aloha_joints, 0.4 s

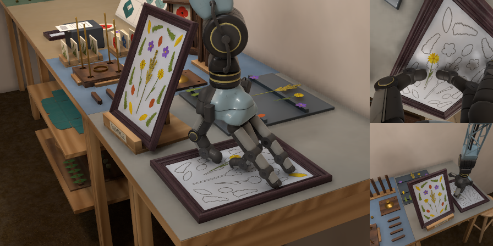R joints 12 49 -4 111 9 20 33, 644 -156 8, 0 0 -100, 57 -82 0, 18, tips 0 -22 157, 30 125 157, 0 20 160, -30 125 157. Torso joints 618. Camera 252 -1013 560, 30 85 -44, 93 -36 -4
[0.201, 0.857, -0.072, 1.934, 0.150, 0.357, 0.580, 0.12, 0.000, -0.022, 0.157, 0.030, 0.125, 0.157, 0.000, 0.020, 0.160, -0.030, 0.125, 0.157, 0.618]

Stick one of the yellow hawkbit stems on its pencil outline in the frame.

[0.202, 0.859, -0.072, 1.933, 0.150, 0.356, 0.580, 0.05, 0.000, -0.017, 0.158, 0.030, 0.125, 0.157, 0.000, 0.015, 0.160, -0.030, 0.124, 0.157, 0.618]
